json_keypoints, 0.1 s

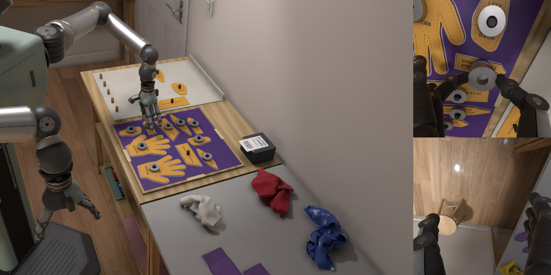R 491 -301 339, 0 0 -100, 50 87 0, 126, tips 0 -75 145, 23 74 147, 0 74 147, -23 74 147. L 325 519 82, -1 -1 -100, -82 58 1, 36, tips 0 28 145, 23 -85 143, 0 -25 146, -23 -78 145. Base. Camera 972 -829 1197, -20 75 -63, 94 33 10
{"right": {"points": [491.1, -300.5, 458.8, 454.4, -363.9, 339.0, 527.1, -237.2, 338.7], "thumb": [0.0, -75.3, 145.1], "index": [23.0, 73.6, 146.7], "middle": [0.0, 73.6, 146.7], "ring": [-23.0, 73.6, 146.7]}, "left": {"points": [326.2, 519.9, 201.8, 302.3, 535.4, 82.0, 347.7, 503.2, 81.7], "thumb": [0.0, 28.0, 144.7], "index": [23.0, -84.6, 142.6], "middle": [0.0, -25.4, 145.8], "ring": [-23.0, -78.5, 144.6]}, "base": [0.0, 0.0, 0.000]}

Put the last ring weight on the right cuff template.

{"right": {"points": [491.2, -300.5, 458.7, 454.5, -364.0, 338.8, 527.3, -237.3, 338.5]}, "left": {"points": [385.2, 501.2, 201.6, 368.1, 512.0, 81.6, 401.2, 487.6, 81.7], "thumb": [0.0, 15.1, 141.4], "index": [23.0, -84.5, 142.7], "middle": [0.0, -6.9, 139.6], "ring": [-23.0, -78.1, 144.8]}, "base": [0.0, -0.1, 0.000]}
